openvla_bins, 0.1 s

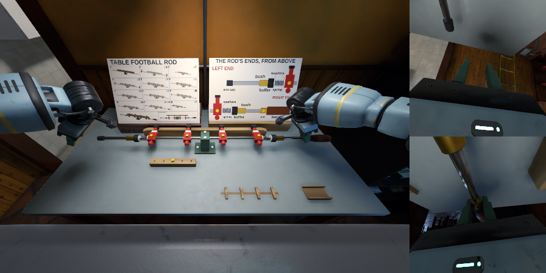R 455 5 620, 49 67 56, 1 -65 76, 22. L -468 5 495, -64 53 56, 0 73 -69, 36. Base. Head 0 46. Camera 1429, 0 -69 -72

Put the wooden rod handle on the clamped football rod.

123 128 128 128 128 128 0 128 128 128 128 128 128 84 128 128 128 128 128
